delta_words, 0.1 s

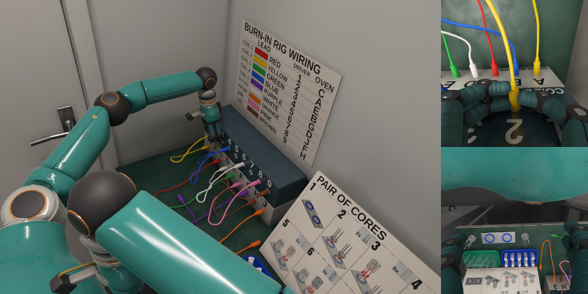R -109 513 230, 1 100 0, -52 0 85, 126, tips 0 -75 146, 12 74 147, -12 74 147. L 10 714 904, 12 99 3, -41 3 91, 5, tips 0 11 129, 12 -11 129, -12 -11 130. Base. Camera 840, 4 64 76, 100 -6 0

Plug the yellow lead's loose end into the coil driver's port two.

R right 1 away 1 tipaway 0 L right 1 tipaway 0 close 5t500488492i500511494m500512494 B500500500
